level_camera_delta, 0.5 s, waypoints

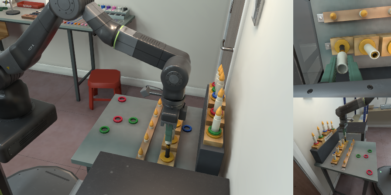R 93 554 638, 0 100 0, 24 0 97, 21. Base. Camera 680, 2 54 84, 100 -4 0

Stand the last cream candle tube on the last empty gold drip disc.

R500509501500500500497 B500500500
